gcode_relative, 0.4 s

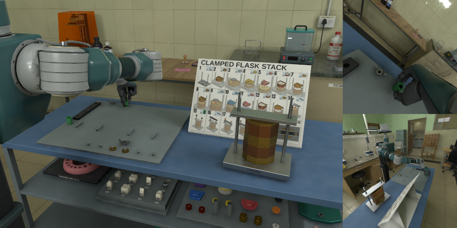R 702 34 881, 0 0 -100, 100 8 0, 20, tips 15 29 125, 24 64 125, 6 64 126, -10 40 66, -22 39 60. Base. Camera -450 -585 1397, 86 29 -41, 31 -95 -2

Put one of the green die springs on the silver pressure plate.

G91 G1 X0.0 Y0.0 Z0.0 A0.0 B0.0 C0.0 S2.9
M100 (thumb) 1.0 7.4 -2.6
M100 (index) -0.3 -1.8 -1.1
M100 (middle) 0.0 -2.6 -2.0
M100 (ring) 0.0 0.0 -2.1
M100 (little) 0.3 0.0 -2.1
